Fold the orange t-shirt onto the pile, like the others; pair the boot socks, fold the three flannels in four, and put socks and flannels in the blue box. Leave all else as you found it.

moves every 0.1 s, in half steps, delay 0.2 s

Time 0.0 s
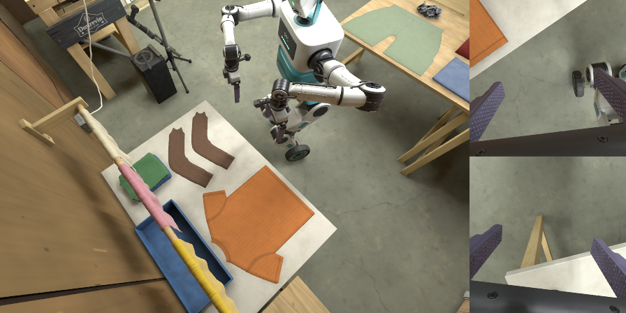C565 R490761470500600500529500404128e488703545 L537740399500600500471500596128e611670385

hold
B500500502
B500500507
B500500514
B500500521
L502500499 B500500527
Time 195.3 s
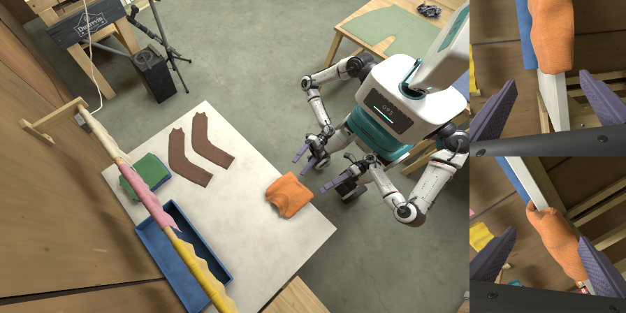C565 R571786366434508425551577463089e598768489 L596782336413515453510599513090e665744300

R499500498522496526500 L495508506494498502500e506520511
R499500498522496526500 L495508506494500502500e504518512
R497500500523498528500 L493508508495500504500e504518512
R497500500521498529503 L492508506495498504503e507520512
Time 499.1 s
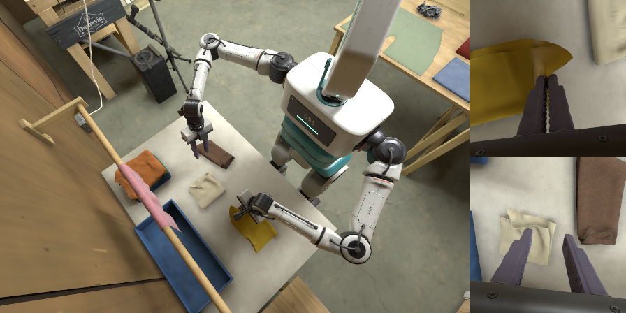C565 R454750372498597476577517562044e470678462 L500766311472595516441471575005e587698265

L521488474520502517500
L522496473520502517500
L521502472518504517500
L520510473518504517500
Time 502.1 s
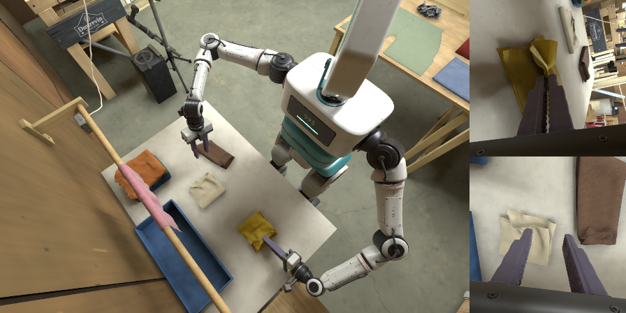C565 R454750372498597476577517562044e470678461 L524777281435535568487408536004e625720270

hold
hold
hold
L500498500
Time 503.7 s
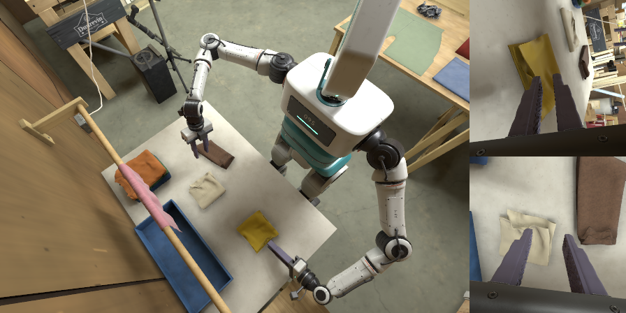C565 R454750372498597476577517562044e470678462 L529775275435535568487407536016e627718269

L515498484
L514498485
L512498489
L507500492
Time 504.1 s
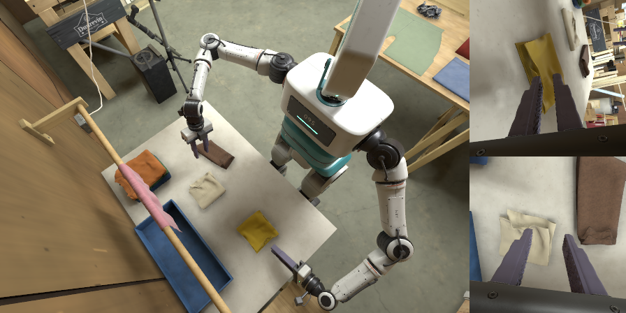C565 R454750372498597476577517562044e470678462 L533775271435535568487407536016e628718269

hold
hold
hold
R504500495 L498496501497502500500
R512498489 L501494502493506500503
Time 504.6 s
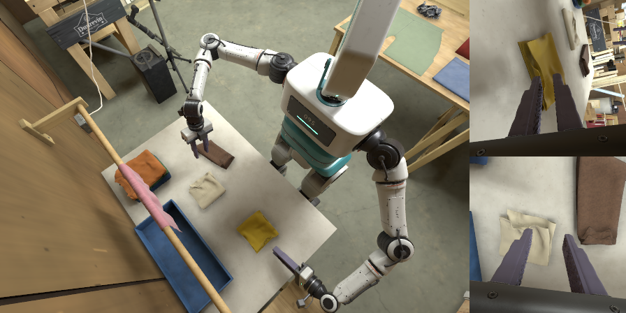C565 R454750372498597476577517562044e470678462 L534775269435535568487407536016e628717269

R522496479 L503488500488510501500
R529494471 L502482503484514502505
R534494462 L502478503480518503500
R541494457 L504478505475520504506
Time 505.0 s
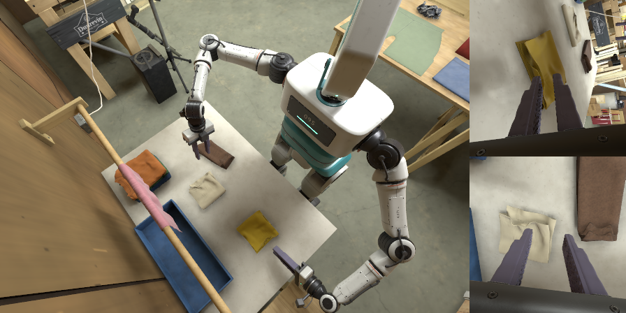C565 R456750370498597476577517562044e469678460 L534774270437538568488409539016e628716268

R544492455500500497500 L504476505475522504500
R542492456 L504476505475522504503e496472485
R541494457502500499500 L504476505475522504500e499470486
R542496459 L503478508475522504500
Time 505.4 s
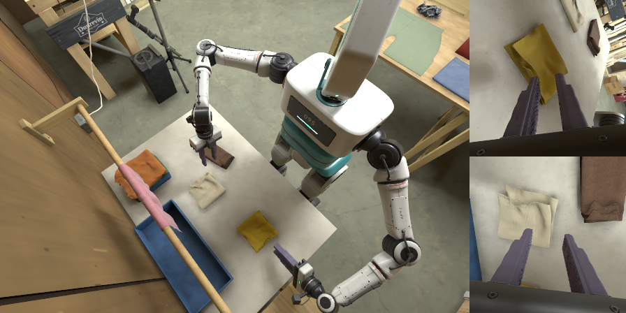C565 R464748362498597476577517562044e466679452 L535769271446548569496416555023e628711265

R542496459e490492453 L503478508477522502500
R541494457 L503478508475522504505
R541496457500500497500 L503480508475520504500
R542498459 L502482506475520504500
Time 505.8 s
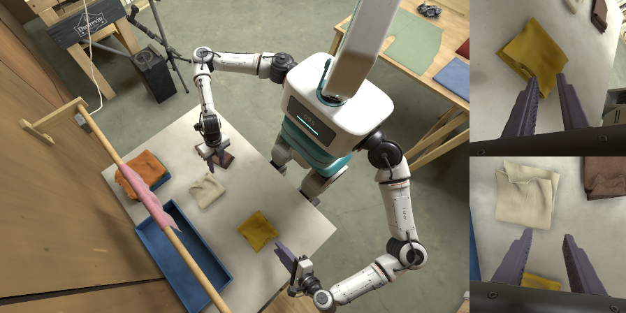C565 R473747352499597477577516562044e464678441 L535764272456560567509428569026e628705263

R542498459 L502482506477522502500
R542498459500498500503 L503482508477522502504
R540498460 L503482510475522504500
R540500460500500497500 L503484510475522504500
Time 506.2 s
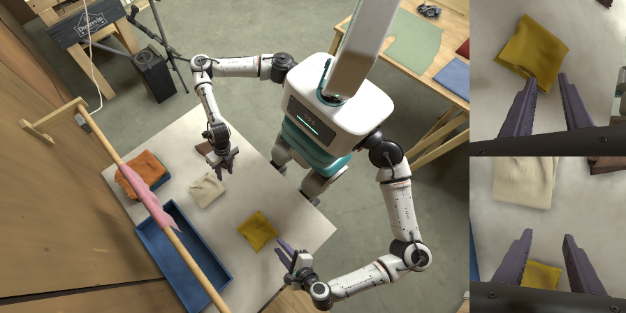C565 R482746343500597478577514562044e463677429 L536760273465571561522443579031e628702261

R540500460e505494446 L500484510475522504500
R540500460 L498484511475522504504
R540500460500502500500 L500484513477522502500
R539500461 L499486516477520502500
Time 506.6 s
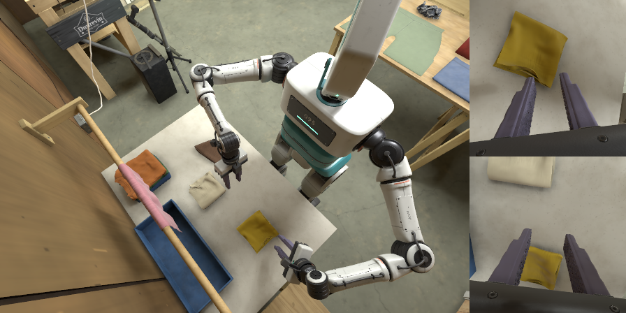C565 R492746333501598478577513562047e463677418 L536756276473582550539461584035e627698260

R539500461 L498486517475520504500
R540500463 L496486518475522504504
R540500463502500499500 L496486521475522504500
R539502461500502497500 L494486519475522504500
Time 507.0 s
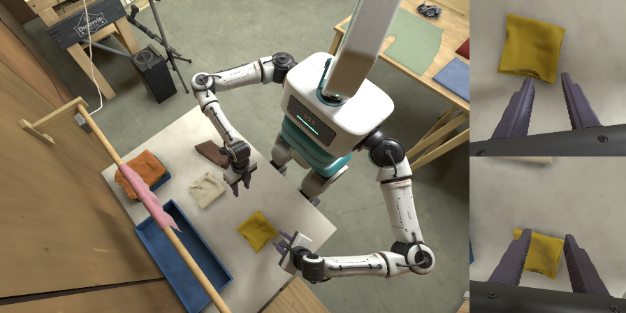C565 R501746325501598479578513562047e466677406 L536752279478590538553478582039e626696260

R540502463 L496488521477522502500
R540500463e521494452 L496488521477520502504
R537500465500500500500 L496490521478520504500
R532502469502502499500 L494492519480518503500
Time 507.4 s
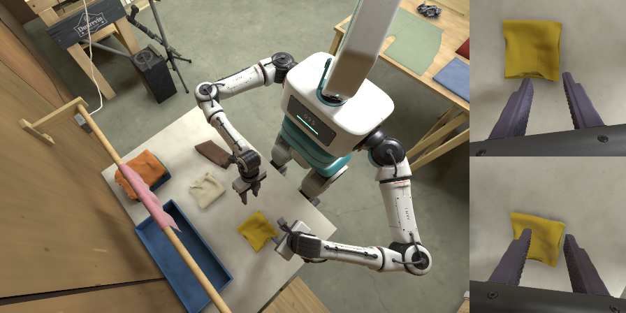C565 R509747316502598479578512561047e470678395 L535749283481595524567495574043e622695259

R526502475 L495494516484514502500
R520502480 L496494511487512502500
R513500488 L497496510491508502500
R508500491 L499498506496504501500
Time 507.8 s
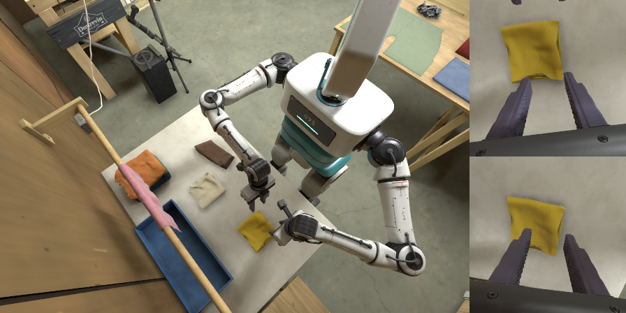C565 R516747310502598480579511561047e475677386 L534748287482598512575506566047e617694258

hold
L500500500
hold
hold
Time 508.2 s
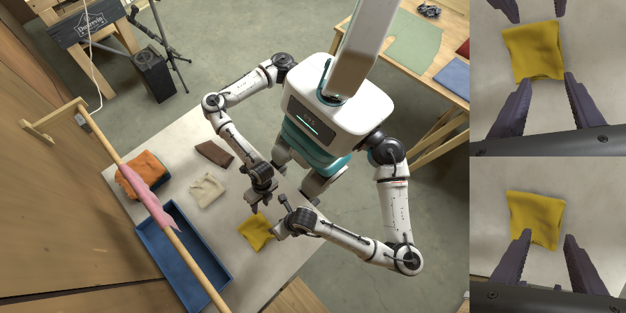C565 R519747308502598480579511561047e476678384 L534747289481598507578511561047e616694258

R500504500 L500504500
R500514500e500512500 L500516500e499510498
R500530500e500528500 L500530500e499526498
R500542500e500544500 L500542500e500542500
R500552500e500550500 L500550500e501546502
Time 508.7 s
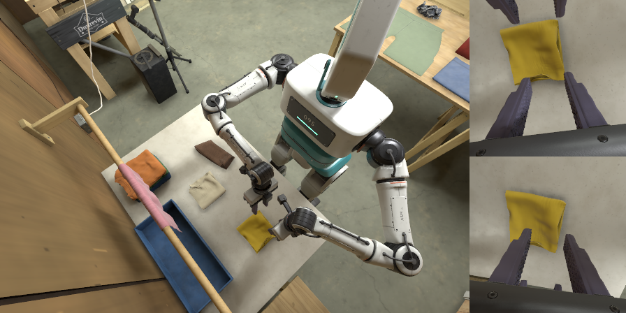C565 R519750308502598480579511561047e476679384 L534750289481598507578511561047e616695258

R500554500e500548500 L500554500e501546502
R500544500e500542500 L500546500e500542500
R500540500e500542500 L500542500e497542500
R500542500e500544500 L500542500e497544500
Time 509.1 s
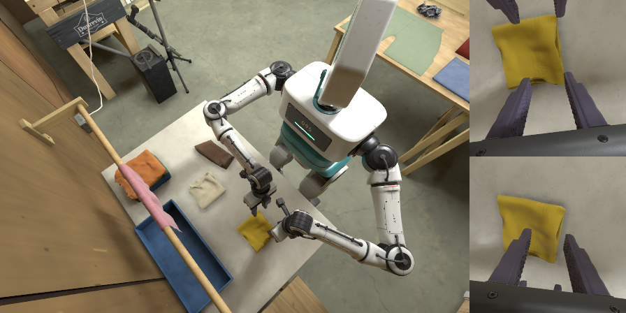C565 R519761308502598480579511561047e476689384 L534761289481598507578511561047e616705258

R500546500e500546500 L500544500e498546501
R500542500e500542500 L500540500e498542501
R500534500e498536501 L500534500e497536500
R500520500e498526501 L500522500e497528500
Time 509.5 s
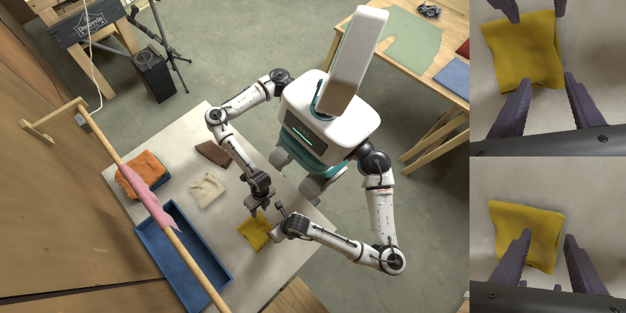C565 R519769308502598480579511561047e476699384 L534769289481598507578510561047e616715258

hold
hold
hold
hold
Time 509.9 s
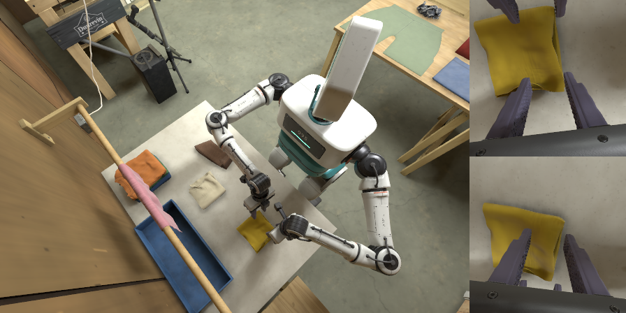C565 R519773308502598480579511561047e476704384 L534774289481598507578511561047e616720258

hold
R501504502 L500504500
R501510502 L500508500
R500518500 L498516501
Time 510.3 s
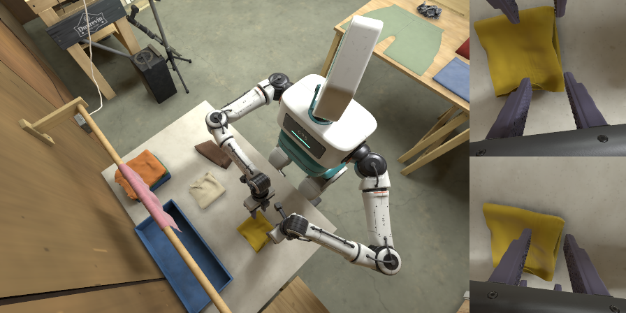C565 R519774308502598480579511561047e476704384 L534774289481598507578511561047e616720258

R500524500 L500524503499502498500
R500526503 L500528503
R500526503 L500528503
R500526500 L500526503
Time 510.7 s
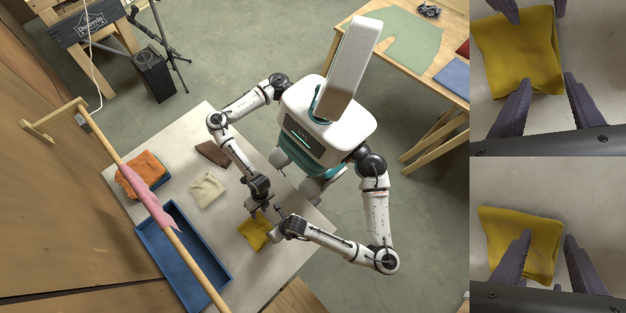C565 R519778308502598480579511561047e476706384 L533778289482598507579510560047e616722259

R500526500 L498526501
R500522500 L498522501
R500518500 L498516501
R500512500 L498510501
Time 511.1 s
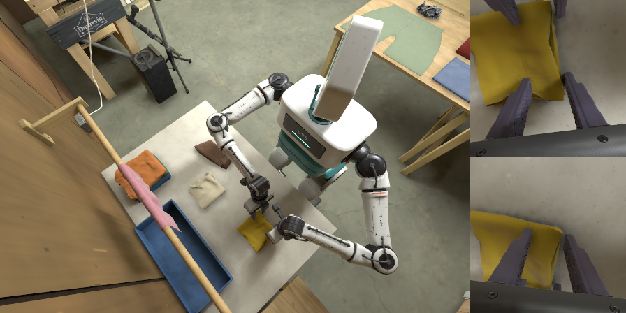C565 R519783308502598480579511561047e476709384 L533783289482598507579510561047e616724259

R500506500 L500508503
R500502500
hold
hold
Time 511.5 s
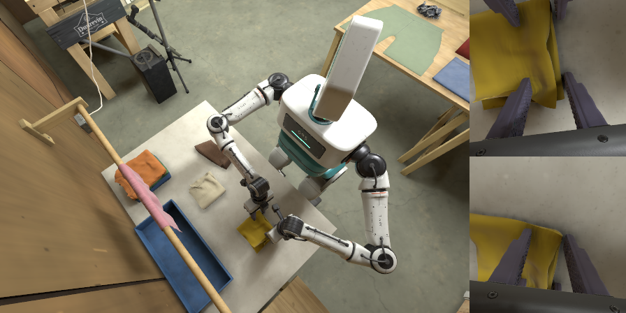C565 R519785308502598480579511561047e477711384 L533786290482598507579510561047e616725260

hold
R500502500
R500504500 L499502498
R500506500 L499504498
R500506500 L500506500
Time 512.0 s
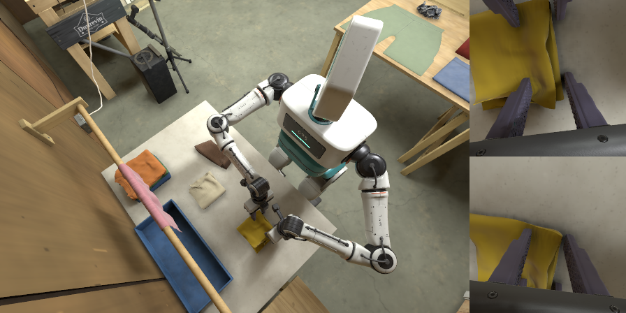C565 R519786308502598480579511561047e477711384 L533786290482598507579510560047e616725260

R500508497502500499496 L498506501500500500496
R498508497 L497506500
R496508495500500500490 L496506498500500500490
R496506495 L492506496
